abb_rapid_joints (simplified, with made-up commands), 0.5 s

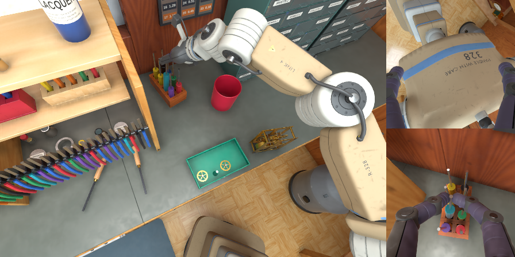R joints 122 47 -127 46 -52 9 -146, 608 -615 199, 65 -25 -71, -46 -88 -11, 1, tips 0 -8 146, 0 9 146. L joints 156 17 -131 92 14 86 -38, 251 70 342, -39 -33 -86, -4 -93 37, 126, tips 0 75 146, 0 -74 147. Torso joints 584. Camera 413 -217 664, 7 -39 -92, -94 -34 8
T_ROB_R: MoveAbsJ [121.9,47.0,-127.0,46.0,-52.1,8.9,-146.1], v10, fine, tool0;
T_ROB_R: g_MoveTo 0.7;
T_ROB_R: Set_thumb [0.0,-8.5,146.4];
T_ROB_R: Set_index [0.0,8.8,146.4];
T_ROB_L: MoveAbsJ [155.7,17.4,-130.9,92.0,14.0,86.3,-37.9], v10, fine, tool0;
T_ROB_L: g_MoveTo 126.1;
T_ROB_L: Set_thumb [0.0,74.6,146.0];
T_ROB_L: Set_index [0.0,-74.1,146.5];
Set_torso [584.0];

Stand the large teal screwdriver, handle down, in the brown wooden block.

T_ROB_R: MoveAbsJ [118.1,41.7,-122.7,50.5,-60.4,-7.4,-134.8], v60, fine, tool0;
T_ROB_R: g_MoveTo 0.0;
T_ROB_R: Set_thumb [0.0,-3.2,144.4];
T_ROB_R: Set_index [0.0,2.9,143.4];
T_ROB_L: MoveAbsJ [155.8,17.4,-130.7,92.1,13.9,86.2,-37.8], v10, fine, tool0;
